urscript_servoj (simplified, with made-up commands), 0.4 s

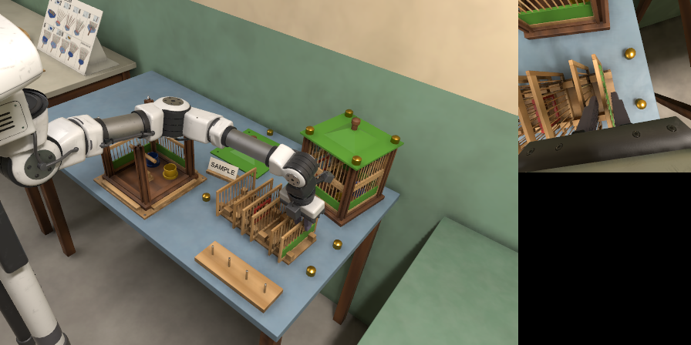R joints -4 80 91 88 115 86 -81, 724 -370 99, 26 -2 -97, -6 -100 0, 24. Torso joints 676. Base. Camera 13 -725 889, 63 46 -63, 63 -77 7
servoj([-0.0667, 1.3900, 1.5909, 1.5298, 2.0063, 1.5014, -1.4190])
rq_move(199)
set_torso([0.676])
set_base([0.000, 0.000, 0.0000])

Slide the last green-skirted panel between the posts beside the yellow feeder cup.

servoj([-0.0705, 1.3894, 1.5929, 1.5379, 2.0143, 1.4972, -1.4251])
rq_move(255)
